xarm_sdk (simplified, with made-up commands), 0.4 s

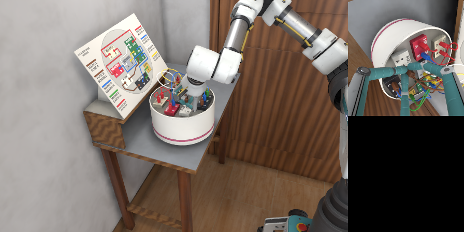R 605 -92 950, 31 -44 -84, 48 -69 54, 3, tips 0 -3 196, 10 4 198, -9 3 198. Base. Camera 339 714 1553, 29 -73 -61, -94 -32 -7
arm.set_servo_cartesian([605.0, -91.8, 950.4, 147.1, -0.4, 34.7])
arm.set_gripper_position(15)
arm.move_thumb(0.0, -3.5, 196.3)
arm.move_index(10.1, 3.7, 198.4)
arm.move_middle(-9.3, 2.6, 198.2)
base.move(0.0, 0.0, 0.0)

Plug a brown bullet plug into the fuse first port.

arm.set_servo_cartesian([610.4, -94.6, 946.5, 146.6, -0.6, 34.9])
arm.set_gripper_position(27)
arm.move_thumb(0.0, 4.3, 193.4)
arm.move_index(-10.9, -3.4, 189.5)
arm.move_middle(11.7, -3.3, 189.2)
base.move(0.1, 0.2, 0.0)
